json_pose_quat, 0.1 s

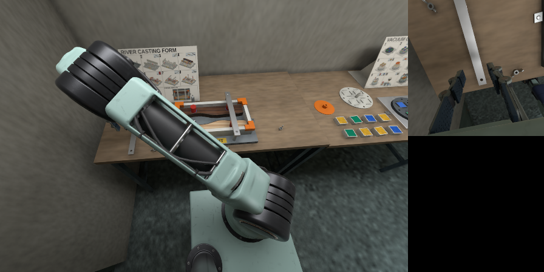R 440 468 966, 0 0 -100, 2 -100 0, 50. Base. Head -5 58. Camera -12 130 1552, 53 -5 -85, -9 -100 0
{"arm": {"position": [0.440, 0.468, 0.966], "rotation": [0.001, 1.000, 0.010, 0.002], "gripper": 0.050}, "base": [0.000, 0.000, 0.000], "head": [-0.086, 1.011]}

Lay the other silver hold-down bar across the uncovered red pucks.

{"arm": {"position": [0.444, 0.468, 0.962], "rotation": [0.001, 1.000, 0.009, 0.001]}}
